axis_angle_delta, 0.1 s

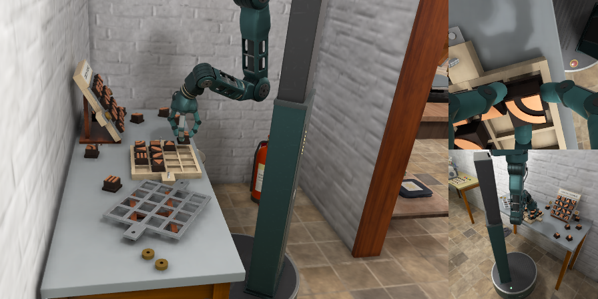R 237 135 74, 1 -1 -100, -97 24 -1, 38, tips 0 -28 153, 23 14 152, -23 13 152. Base. Camera -288 1398 637, 25 -88 -41, -94 -32 9

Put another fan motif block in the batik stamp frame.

position: -0.4 0.5 -1.6; rotation: 0.76 0.55 0.33 1.0; gripper: 2.3; thumb: 0.0 0.8 -0.3; index: -0.7 -0.7 -0.3; middle: 0.7 -0.6 -0.3
base: 0.0 0.0 0.0
